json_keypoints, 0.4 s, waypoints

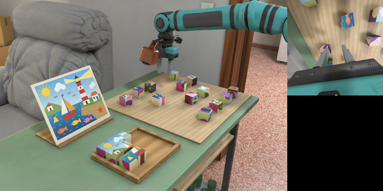R 830 -55 106, -1 1 -100, -100 -4 1, 43. Camera 114 1014 577, 56 -72 -42, -79 -62 1
{"arm": {"points": [830.7, -56.8, 226.4, 861.3, -53.9, 106.2, 798.4, -56.5, 106.6]}}

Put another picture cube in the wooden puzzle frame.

{"arm": {"points": [881.4, -214.2, 208.5, 913.0, -213.1, 88.5, 850.1, -216.2, 88.4]}}
